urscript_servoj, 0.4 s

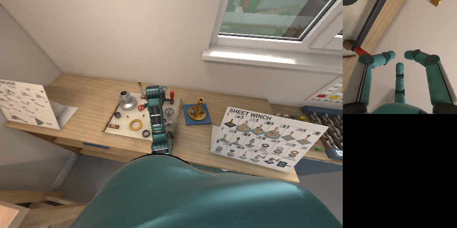R joints 10 27 110 -6 -111 2, 639 -131 179, 87 -28 -40, 40 -7 92, 22, tips 0 -19 152, 17 10 152, -16 10 153. Torso joints 621. Base. Camera 97 -24 704, 53 -19 -83, -33 -94 0
servoj([0.1813, 0.4774, 1.9134, -0.1037, -1.9333, 0.0361])
rq_move(217)
set_thumb([0.000, -0.019, 0.152])
set_index([0.017, 0.010, 0.152])
set_middle([-0.016, 0.010, 0.153])
set_torso([0.621])
set_base([0.000, 0.000, 0.0000])

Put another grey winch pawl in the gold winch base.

servoj([0.1303, 0.4678, 1.8883, -0.1607, -1.9381, -0.2434])
rq_move(216)
set_thumb([0.000, -0.020, 0.153])
set_index([0.018, 0.009, 0.152])
set_middle([-0.017, 0.010, 0.153])
